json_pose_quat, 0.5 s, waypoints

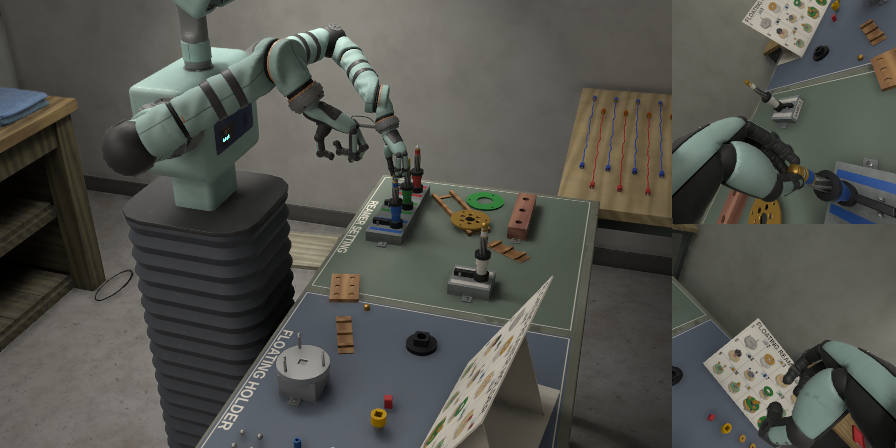R 456 -332 1392, 0 0 -100, 100 0 0, 14, tips 14 21 91, 14 58 92, 5 36 62. L 378 273 1081, -1 1 -100, -82 58 2, 6, tips 13 -30 104, 21 -49 106, 5 -47 105. Base. Camera 888 -1474 1952, -32 81 -49, 94 35 -3
{"right": {"position": [0.456, -0.332, 1.392], "rotation": [0.001, 0.707, 0.707, 0.001], "gripper": 0.014, "thumb": [0.014, 0.021, 0.091], "index": [0.014, 0.058, 0.092], "middle": [0.005, 0.036, 0.062]}, "left": {"position": [0.378, 0.273, 1.081], "rotation": [0.004, 0.459, -0.888, -0.007], "gripper": 0.006, "thumb": [0.013, -0.030, 0.104], "index": [0.021, -0.049, 0.106], "middle": [0.005, -0.047, 0.105]}, "base": [0.000, 0.000, 0.000]}

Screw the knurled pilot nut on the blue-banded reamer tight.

{"right": {"thumb": [0.014, 0.020, 0.091]}, "left": {"position": [0.381, 0.274, 1.082], "rotation": [0.000, -0.027, -1.000, -0.002], "gripper": 0.000, "thumb": [0.013, -0.044, 0.099], "index": [0.019, -0.039, 0.102], "middle": [0.005, -0.041, 0.102]}}
